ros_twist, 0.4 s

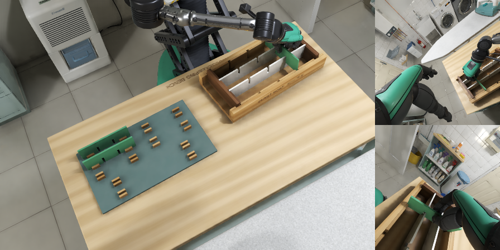R 540 36 89, -4 5 -100, -10 99 6, 0, tips 14 38 124, 23 54 125, 6 53 125, -10 43 56, -22 42 51. L 456 149 385, 0 0 -100, -100 0 0, 96, tips 15 12 123, 21 -106 124, 4 -106 125, -13 -107 122, -28 -104 102. Camera 1148 -562 1038, -48 18 -86, 50 86 -9

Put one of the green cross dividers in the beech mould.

right_twist: {linear: {x: 0.003, y: 0.000, z: -0.003}, angular: {x: 0.00, y: 0.04, z: -0.01}}
right_gripper: {position: 0.000}
right_thumb: {thumb_x: 0.000, thumb_y: 0.000, thumb_z: 0.000}
right_index: {index_x: 0.000, index_y: 0.000, index_z: 0.000}
right_middle: {middle_x: 0.000, middle_y: 0.000, middle_z: 0.000}
right_ring: {ring_x: 0.000, ring_y: 0.000, ring_z: 0.000}
right_little: {little_x: 0.000, little_y: 0.000, little_z: 0.000}
left_twist: {linear: {x: 0.000, y: 0.000, z: 0.000}, angular: {x: 0.00, y: 0.00, z: 0.00}}
left_gripper: {position: 0.096}
left_thumb: {thumb_x: 0.000, thumb_y: 0.000, thumb_z: 0.000}
left_index: {index_x: 0.000, index_y: 0.000, index_z: 0.000}
left_middle: {middle_x: 0.000, middle_y: 0.000, middle_z: 0.000}
left_ring: {ring_x: 0.000, ring_y: 0.000, ring_z: 0.000}
left_little: {little_x: 0.000, little_y: 0.000, little_z: 0.000}
